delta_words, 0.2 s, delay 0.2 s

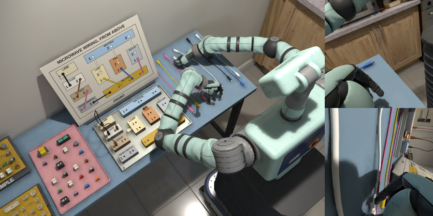R -2 1278 970, -58 64 50, -65 0 -76, 11, tips 12 23 105, 13 56 105, 6 36 62. L 178 1249 722, 25 90 -35, -81 0 -58, 11, tips 12 -22 104, 12 -56 105, 5 -37 62. Base. Camera 1289, -6 88 47, 100 6 0

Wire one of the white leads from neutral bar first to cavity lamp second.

R left 7 away 5 close 1t500500500i500500500m500500500 L open 1t500500500i500500500m500500500 B500500500
